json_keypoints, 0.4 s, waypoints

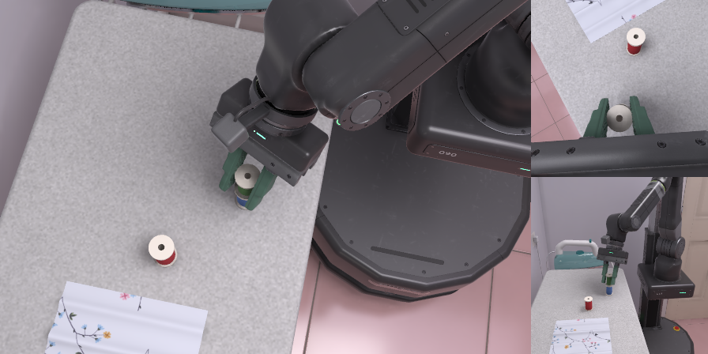R 357 -354 946, 41 -20 -89, -44 -90 0, 27. Camera 581 -313 1633, -33 -2 -94, -20 98 5
{"arm": {"points": [307.5, -329.9, 1052.7, 367.4, -332.8, 946.2, 346.7, -374.9, 946.0]}}

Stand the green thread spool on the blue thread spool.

{"arm": {"points": [307.9, -330.1, 1052.6, 374.6, -319.1, 946.1, 340.3, -389.1, 945.9]}}
